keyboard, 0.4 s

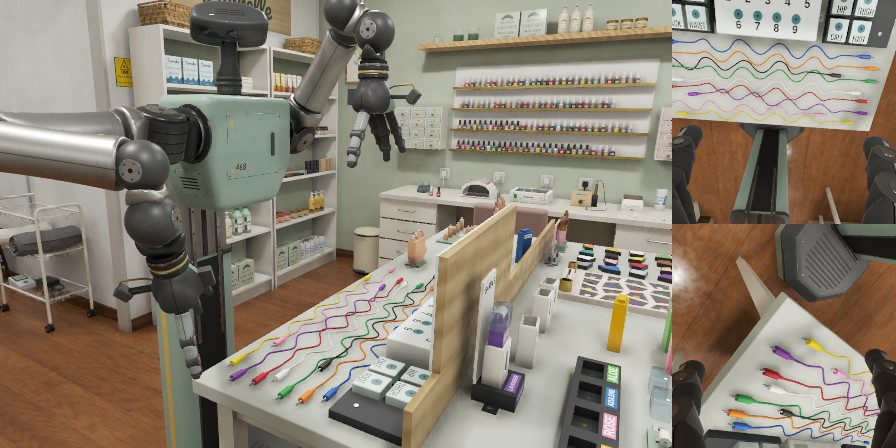R -235 369 732, 12 94 33, -23 -29 93, 126, tips 0 -76 145, 23 102 129, 0 74 147, -23 102 129. L 71 78 939, 0 100 0, -52 0 -85, 126, tips 0 76 145, 23 -103 129, 0 -74 147, -23 -103 129. Base. Camera 1323, 0 23 97, 100 -1 0

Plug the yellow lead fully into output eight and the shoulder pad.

R> d41 f15 w36 k6 q18 l2
